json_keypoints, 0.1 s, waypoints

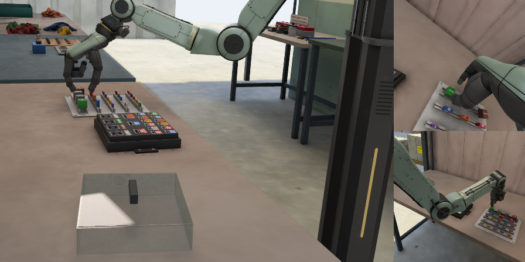R 732 -22 933, 1 0 -100, 96 28 1, 20, tips 20 29 148, 20 82 149, 8 53 88, -14 48 79. Base. Camera 414 1462 1269, -2 -96 -29, -100 1 6
{"arm": {"points": [730.1, -22.3, 1053.5, 712.5, -27.8, 933.2, 750.6, -16.7, 933.7], "thumb": [20.0, 28.6, 147.9], "index": [20.4, 82.3, 149.2], "middle": [7.9, 52.5, 88.0], "ring": [-13.5, 48.2, 78.7]}, "base": [0.0, 0.0, 0.000]}

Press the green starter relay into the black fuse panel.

{"arm": {"points": [729.3, -22.3, 1045.2, 711.7, -27.4, 924.8, 751.3, -16.2, 925.6], "thumb": [19.5, 28.9, 148.6], "index": [20.0, 81.4, 149.5], "middle": [7.8, 51.8, 89.8], "ring": [-12.7, 48.2, 79.8]}, "base": [-0.1, 0.0, 0.000]}
